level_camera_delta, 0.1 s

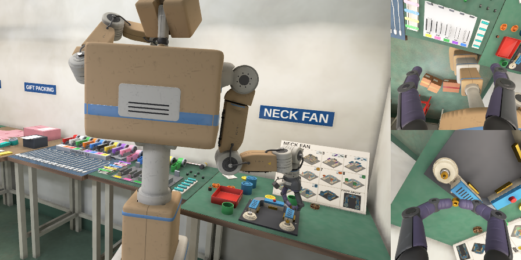R 424 484 1001, 16 99 6, -32 0 95, 9, tips 0 -14 129, 0 12 130. L -194 99 1325, -1 100 0, 99 1 -12, 126, tips 0 75 146, 0 -74 147. Base. Camera 558, 1 18 98, 100 -7 0

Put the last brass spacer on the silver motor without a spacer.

R494497501500500499491t500502499i500497499 L492501502500500499500 B507546497
